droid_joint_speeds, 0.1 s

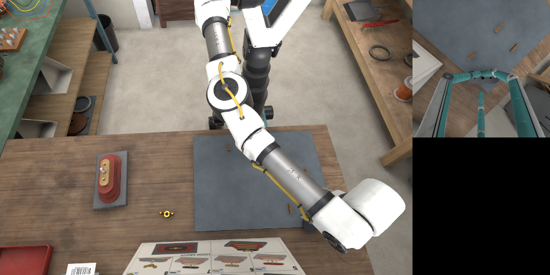R joints 85 3 -74 37 -101 101 111, 652 38 68, -19 2 -98, -22 97 7, 33, tips 0 -6 199, 6 4 199, -48 28 199. Torso joints 305. Base. Camera 800 -266 822, -49 1 -87, 8 100 -3

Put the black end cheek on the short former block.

[0.01, -0.07, -0.02, -0.13, -0.01, 0.01, -0.03, 0.81, 0.000, 0.000, 0.000, 0.000, 0.000, 0.000, 0.000, 0.000, 0.000, 0.000, 0.000, 0.000, 0.00]
